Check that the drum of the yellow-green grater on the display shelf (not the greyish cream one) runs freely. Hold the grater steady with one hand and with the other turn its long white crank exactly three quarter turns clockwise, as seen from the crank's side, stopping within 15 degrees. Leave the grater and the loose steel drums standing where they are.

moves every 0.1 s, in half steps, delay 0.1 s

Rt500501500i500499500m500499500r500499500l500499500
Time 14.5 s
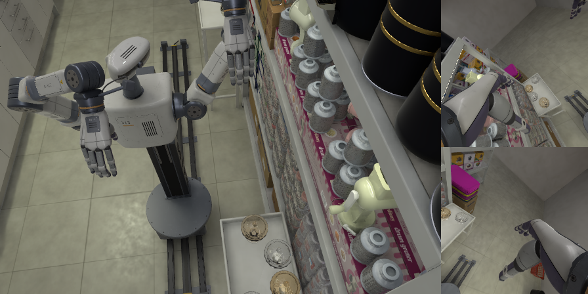C556 R419688378500600500510500401096t515488623i521606624m504606625r487607622l472604602e347678428 L503663434500600500490500600096t515512623i521394624m504394625r487393622l472396602e510684498

R500502500500498503500t500512501i500488501m500488500r500488500l500491505 L499500499
R499506501500492506500t500511501i500486501l500492504 L497502497499498501500
R496512502500484511500t500514501i500487501m500488500r500489500 L493504493497496503500
R492520503499474518500t500513500i500488500m500488500r500488500l501489503 L487506488495494506500
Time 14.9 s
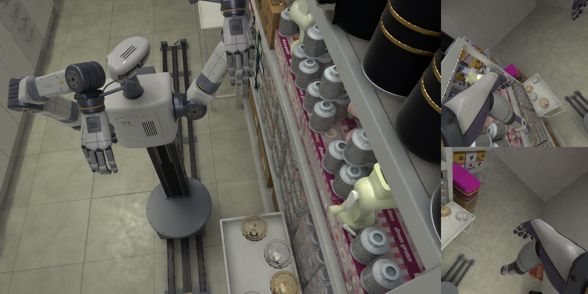C556 R418688379498600500513500401081t515499624i521593625m504595625r487596622l472596607e347678428 L503663433500600499490501599096t515512623i521394624m504394625r487393622l472396602e510684498

R489528503498462526500t500512500i500489500m500488500r500488500l500487502 L482508481490492507500
R486534503498450531500t500512500i500490500m500488500r500488500l500488501 L478510477488490510500
R487538502497442535500t500505500i500499500m500499500r500494500l500496499e480514481 L472512471486486512500
R489540500497438538500t501519498i500492499m500496499r500495500l500499499e480514481 L468514467483484515500e520516502
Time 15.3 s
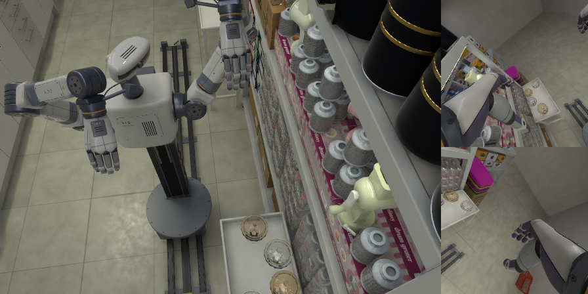C556 R416694379480598496539504408052t515513625i521580626m504581625r488581622l473580610e344680425 L499664429494600493484506598096t515512623i521394624m504394625r487393622l472396602e511686499

R490538499496436537500t500499500i500499500m500499500e481516479 L465514462482482516500e524518501
R493538496494436536500t501513498i500490499m500493499e479518475 L465514459478480518500
R497536494494436533500t499494500i500501500m500497500e481520474 L463516454477478519500e516514509
R498538493493436531500t500496500e484522474 L459514456475476521500e519516504
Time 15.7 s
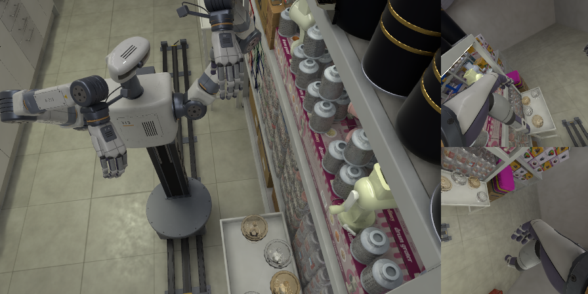C556 R413701378462590480571515432038t516523624i521574625m504578625r488578622l473580609e340683421 L492667421486597479470516594096t515512623i521394624m504394625r487393622l472396602e514689500

R503534491491434530500e484522474 L462514459475476523500e517516499
R507534490488432530500e484524474 L466512457475476523500
R512534490488432527500e485526472 L469512460475476521500
R515534490485432525500e485528472 L473512461475476521500e500504508
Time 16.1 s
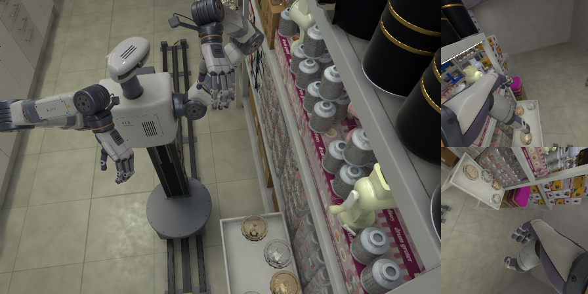C556 R414707375459580456590528467045t515517624i521577625m504577625r488578622l473580609e337688416 L484669412477589461453525585096t515512623i521394624m504394625r487393622l472396602e517691501

R518532487484432523500e486528471 L473512464475476521500e507506501
R522530488481432523500 L475510465477476522500e507504498
R528528488478434521500 L476510467477476522500e503502497
R532528489475434518500 L479510470475476521500e503502494
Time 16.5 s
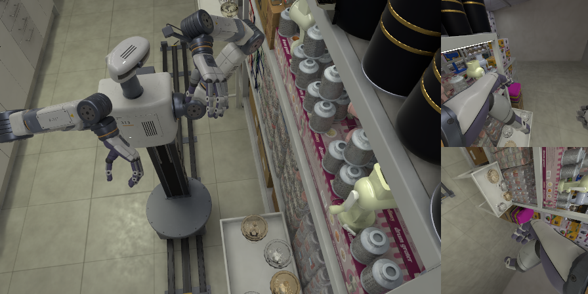C556 R418713372473567431591542505045t515517624i521577625m504577625r488578622l473580609e334693410 L479671404473578443436530571096t515512623i521394624m504394625r487393622l472396602e518692502

R535526489472434515500 L481510474475476521500e500500497
R539524490471434514500 L484510476474476522500e497496497
R541520492468436511500 L485510478477476522500e497494494
R544518492465436508500 L487510479477476522500e500494486
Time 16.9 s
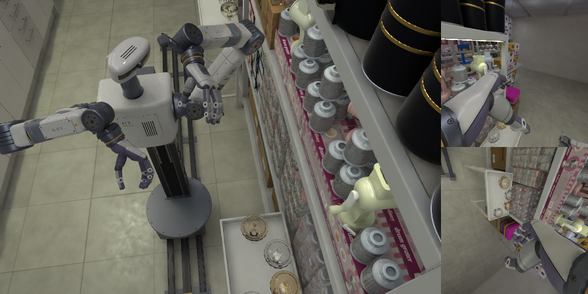C556 R427717370501551414577554533045t515517624i521577625m504577625r488578622l473580609e332699405 L476672399474563427422530554096t515512623i521394624m504394625r487393622l472396602e517692501

R545514493461438507500 L490512482477476522500e501494482
R547512494456440506500 L491514483475478521500e499494480
R548506496452444504500 L493514488477478519500e499492477
R545504496449446502500 L493512490479480519500e497490480
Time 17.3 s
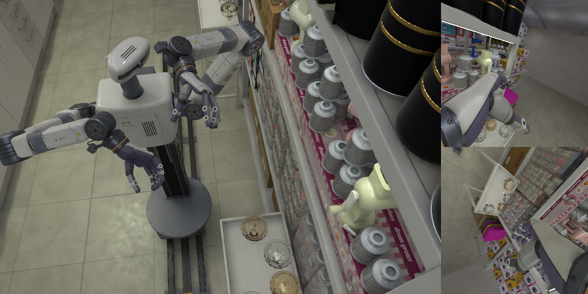C556 R437719368536528411558568545045t515517624i521577625m504577625r488578622l473580609e330706400 L474674395478547414411526537096t515512623i521394624m504394625r487393622l472396602e517691498

R539498496445452500500 L494510495482482516500e495490482
R535496495442458498500 L496510496485486513500e498494479
R528492493445468498500 L494510497488488510500e499496480
R520492494453476497500 L499508499492490509500
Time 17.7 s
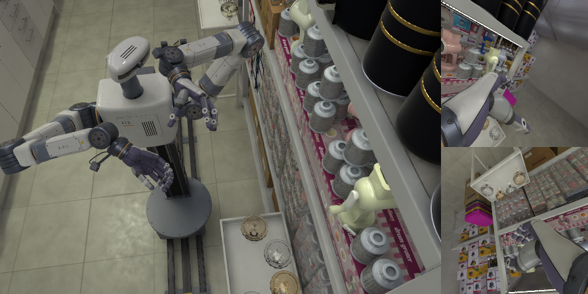C556 R446717368562496422546583532046t515517624i521577625m504577625r488578622l473580609e328713396 L473676393484534407405520524096t515512623i521394624m504394625r487393622l472396602e517689495

R513494495463484498500 L499506499495492506500
R507496498474490498500 L500504500496496504500e501498490
R503498500486496498500 Le505502489
R501498499
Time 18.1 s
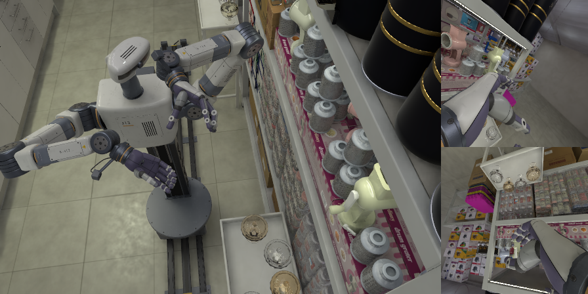C556 R448715367569478431545588517046t515517624i521577625m504577625r488578622l473580609e326716395 L472676393487530405403517519096t515512623i521394624m504394625r487393622l472396602e516688493

L500500500500500500500
hold
hold
hold
hold
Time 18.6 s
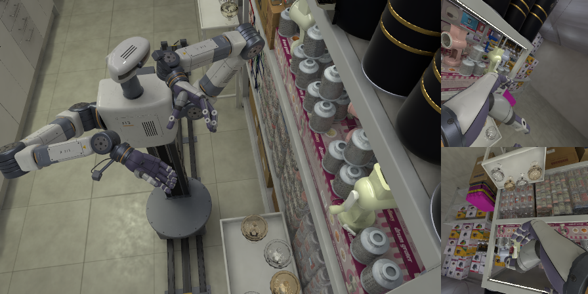C556 R448715367569477431545588516046t515517624i521577625m504577625r488578622l473580609e326717395 L473677393487530405403517519096t515512623i521394624m504394625r487393622l472396602e517688492

B503500503
B509500512
B518500524
B529500536
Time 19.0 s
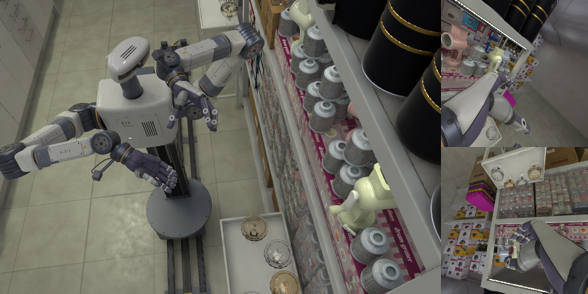C556 R450715367570477432545588517046t515517624i521577625m504577625r488578622l473580609e328717392 L474676393488530405403517517096t515512623i521394624m504394625r487393622l472396602e517688492

B538499547
B547497557
B554495566
B559492571
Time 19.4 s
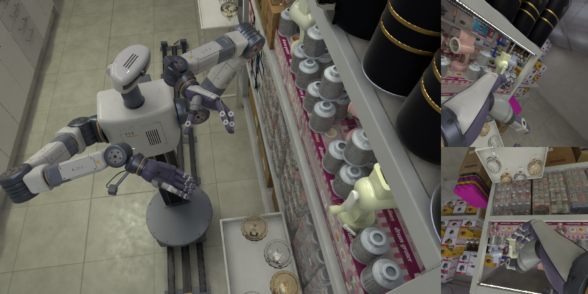C556 R467715359578477442542588523046t515517624i521577625m504577625r488578622l473580609e342717368 L487676388501530404402517505096t515512623i521394624m504394625r487393622l472396602e517688491

B563488578
B565484580
B565481581
B564477581
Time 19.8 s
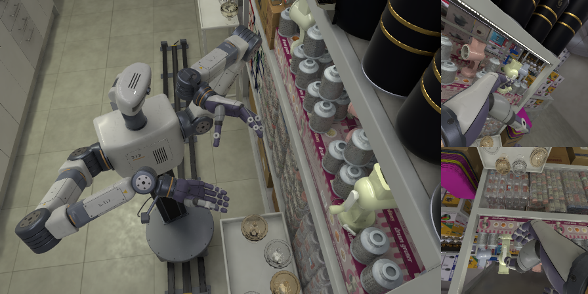C556 R494715348589477460536588531046t515517624i521577625m504577625r488578622l473580609e370717331 L507676381521530407403517483096t515512623i521394624m504394625r487393622l472396602e514688489

B559474578
B553472573
B546473566
B539475557
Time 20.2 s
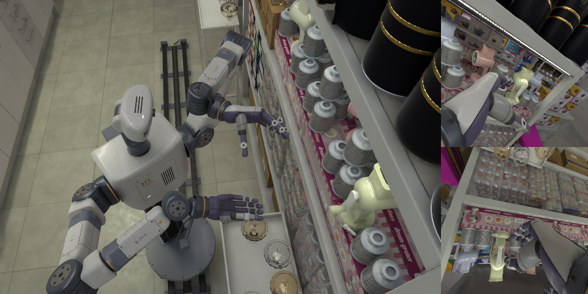C556 R518715341596478481528588539046t515517624i521577625m504577625r488578622l473580609e401717297 L524677376542530414409517462096t515512623i521394624m504394625r487393622l472396602e505688484

B531477548
B523481537
B516487526
B509492515
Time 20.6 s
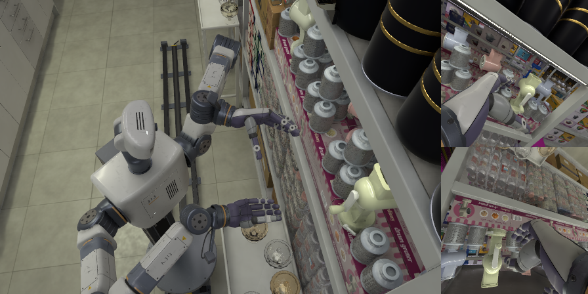C556 R530715341597477496522588543046t515517624i521577625m504577625r488578622l473580609e421717280 L530677376554530421416517449096t515512623i521394624m504394625r487393622l472396602e496688480

hold
hold
hold
hold
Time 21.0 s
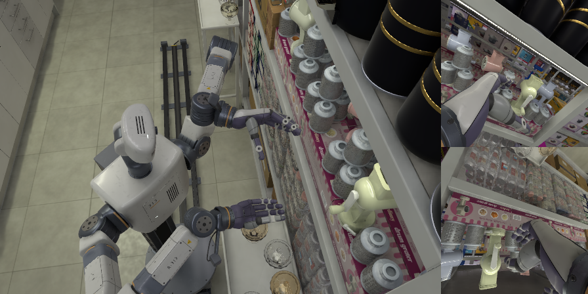C556 R531715341597477498521588543046t515517624i521577625m504577625r488578622l473580609e424717277 L531677377556530423417517446096t515512623i521394624m504394625r487393622l472396602e494688479

hold
hold
hold
hold
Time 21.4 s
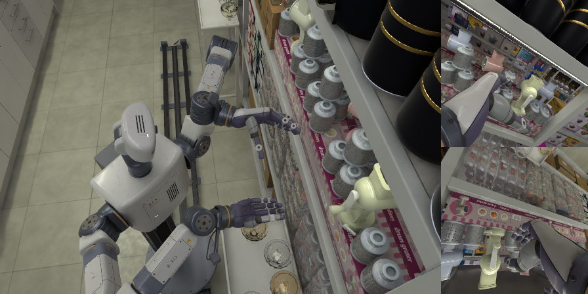C556 R531715341597477498521588543046t515517624i521577625m504577625r488578622l473580609e424717277 L531677377556530423417517447096t515512623i521394624m504394625r487393622l472396602e494688479

hold
hold
hold
hold
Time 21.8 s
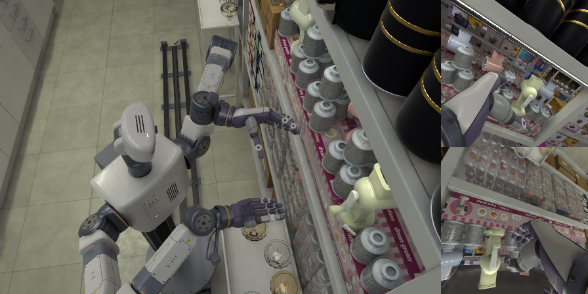C556 R531715342597477498521588543046t515517624i521577625m504577625r488578622l473580609e424717277 L531676377556530423417517446096t515512623i521394624m504394625r487393622l472396602e494688479

Li501500500r500508501l500501501
Li502500500m501500500r500538496l502520507
Li502500500m502500500r502563471l505552498
Lr502553450l507562471
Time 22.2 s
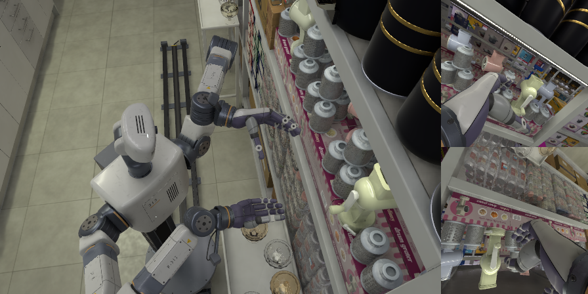C556 R531715341597477498521588543046t515517624i521577625m504577625r488578622l473580609e424717277 L531677377556530423417517447096t515512623i522395624m504394625r487407623l472401605e494688479

Lr502526452l505541452
Lr501504473l502514462
Ll500500483
hold
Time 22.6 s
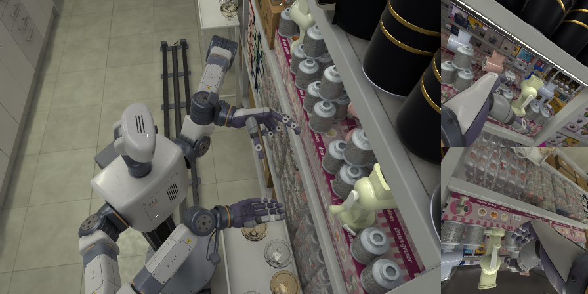C556 R531715341597477498521588543046t515517624i521577625m504577625r488578622l473580609e424717277 L531676377556530423417517446096t515512623i523394624m506394625r490460569l478462565e494688479

R503500500 L504498498t500495501i500508501m500505500r500500499l501499498
R507500501 L511496500501504501500r500500499
R517502502 L528494496506508503500t500494501i501507501m500505500
R530502503 L548490496511512505500t500495500m500505500l500500499
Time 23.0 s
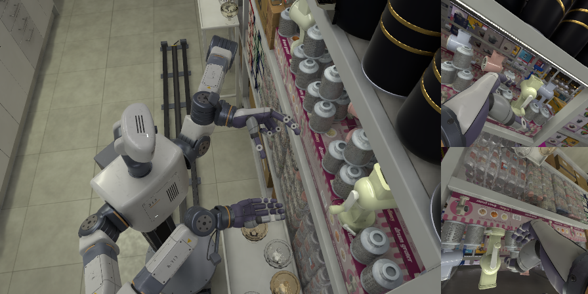C556 R532715341597477498521588543046t515517624i521577625m504577625r488578622l473580609e424717277 L531676377555530422417517447094t515508624i523401625m506398625r490460567l479461560e495689479

R545504504 L566484494514516508500t500498501i500501500m500501500
R558504505497498500500 L580480490516520509500t500491501i500504500m500504500r500500499l500500499
R564506508 L587478489517522508500t500499500i500499500m501500500r500501500
R565504509 L590476489517524508500t500491501i500502501m500505501r500500499
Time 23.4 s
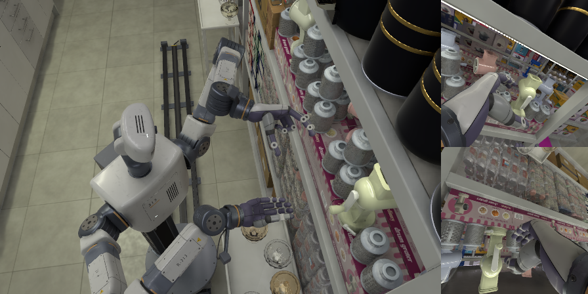C556 R539716342597477499521588543046t515517624i521577625m504577625r488578622l473580609e430717280 L542674375546540420411517457086t515503625i524405626m506401625r490460566l479461560e501692479

R560504507 L583478490517522508500t500503499i500498500m500501500r500500501
R551502504500498500500 L575480491514520508500
R537502502 L558484491511516505500
R524500501 L538488492509510503500
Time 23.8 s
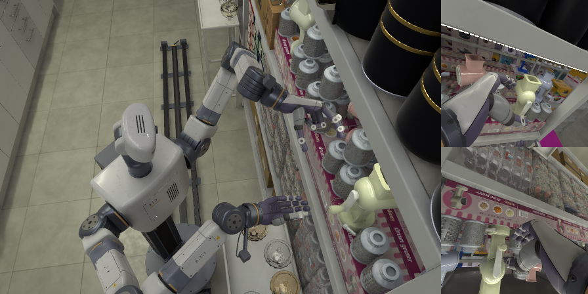C556 R551716344597477500521588542046t515517624i521577625m504577625r488578622l473580609e438718285 L558670373531551420405516473082t515501625i524404626m506404625r490460566l479461559e508694475

R511500502 L518492495504506501500
L504496498
L501498501500500500500
R500500500
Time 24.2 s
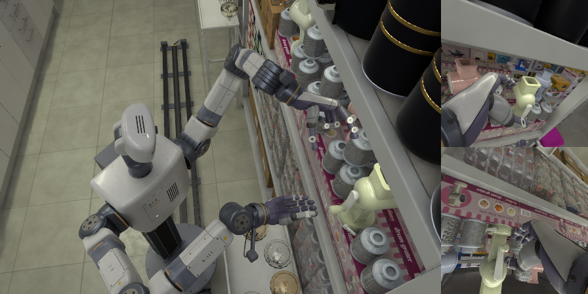C556 R555717344597477500520588542046t515517624i521577625m504577625r488578622l473580609e441719286 L563668372526555420403515479085t515503624i524403626m506403625r490460566l479461559e511694472

hold
hold
L508500497
R503500500 L520500497
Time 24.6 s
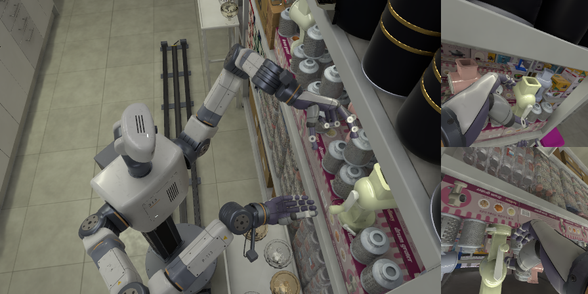C556 R555717344597477500520588542046t515517624i521577625m504577625r488578622l473580609e441719286 L564668372526555421403515479085t515503624i524403626m506403625r490460566l479461559e511693472

R509500503 L541500492
R517500502 L559502487
R523502502499500501500 L574506479
R526502502 L578510475
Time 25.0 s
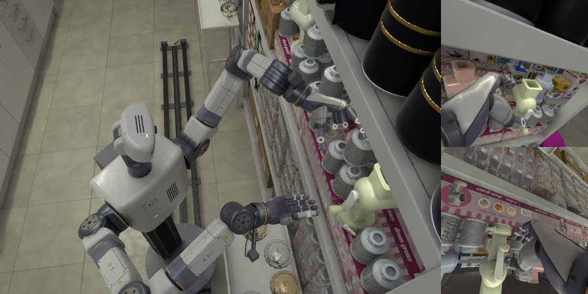C556 R556716344597477500521588542046t515517624i521577625m504577625r488578622l473580609e442719287 L570668371526555421403515479085t515503624i524403626m506403625r490460566l479461559e513693469

R528502502 L573514467500502500500
R530500503499502499500 L564516461
R530500503 L554518457
R530500503 L544522456
